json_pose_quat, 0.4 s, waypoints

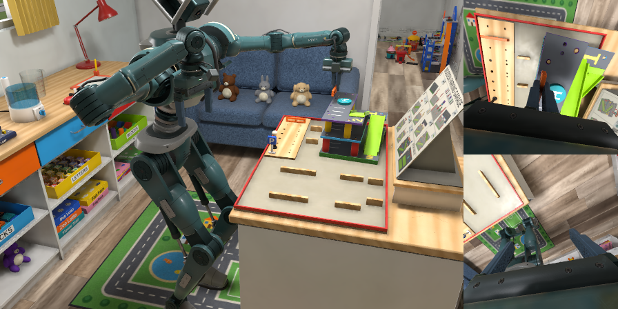R 239 -313 347, 0 -1 -100, -19 -98 1, 110. L 493 423 218, 1 0 -100, 100 0 1, 7. Base. Camera 794 -1301 800, -37 81 -46, 92 40 -3
{"right": {"position": [0.239, -0.313, 0.347], "rotation": [0.003, 0.995, -0.097, -0.002], "gripper": 0.110}, "left": {"position": [0.493, 0.423, 0.218], "rotation": [0.002, 0.706, 0.708, 0.002], "gripper": 0.007}, "base": [0.000, 0.000, 0.000]}

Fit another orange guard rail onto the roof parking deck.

{"right": {"position": [0.239, -0.312, 0.347]}, "left": {"position": [0.493, 0.423, 0.206], "rotation": [0.003, 0.705, 0.710, 0.003], "gripper": 0.000}}
